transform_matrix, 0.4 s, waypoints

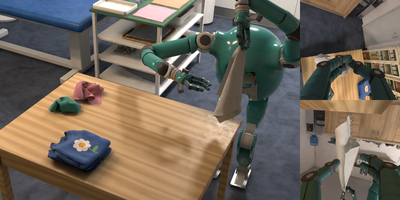R 549 -72 957, 21 98 -6, -96 19 -19, 45, tips 0 -32 145, 12 31 146, -12 31 147. L 574 80 1214, 64 30 -71, 77 -20 60, 0, tips 0 3 142, 12 -4 144, -12 -7 145. Base. Camera 2165 428 1978, -75 -36 -55, -45 89 2
right matrix: 0.176 -0.962 0.207 0.549 -0.098 0.192 0.976 -0.072 -0.979 -0.192 -0.061 0.957; gripper: 0.045; thumb: 0.000 -0.032 0.145; index: 0.012 0.031 0.146; middle: -0.012 0.031 0.147
left matrix: -0.040 0.771 0.636 0.574 0.932 -0.200 0.302 0.080 0.360 0.605 -0.710 1.214; gripper: 0.000; thumb: 0.000 0.003 0.142; index: 0.012 -0.004 0.144; middle: -0.012 -0.007 0.145
base: 0.000 0.000 0.000

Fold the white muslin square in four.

right matrix: 0.141 -0.976 0.169 0.556 -0.090 0.157 0.984 -0.064 -0.986 -0.154 -0.065 0.961; gripper: 0.041; thumb: 0.000 -0.029 0.145; index: 0.012 0.028 0.146; middle: -0.012 0.028 0.147
left matrix: -0.041 0.771 0.636 0.573 0.932 -0.200 0.302 0.081 0.360 0.605 -0.710 1.214; thumb: 0.000 -0.006 0.137; index: 0.012 0.002 0.141; middle: -0.012 0.002 0.141
